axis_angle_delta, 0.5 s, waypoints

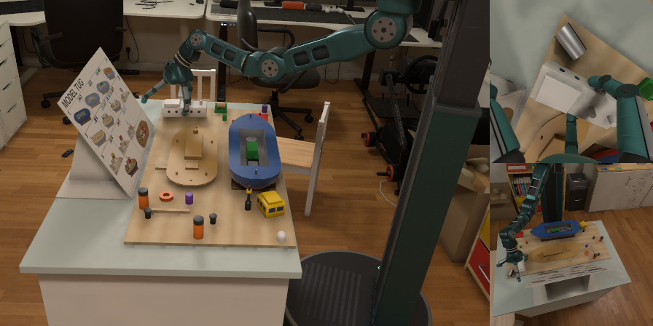R 701 -83 49, 0 0 -100, -95 -31 0, 114, tips 0 -116 131, 34 20 153, -35 20 153. Base. Camera 105 1292 716, 21 -84 -51, -96 -28 6

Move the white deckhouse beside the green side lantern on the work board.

position: -4.0 -1.2 1.9; rotation: -0.01 -0.05 1.00 0.5; gripper: 10.0; thumb: 0.0 0.0 0.0; index: -1.3 -0.7 -0.3; middle: 1.2 -0.7 -0.3
base: 0.0 0.0 0.1
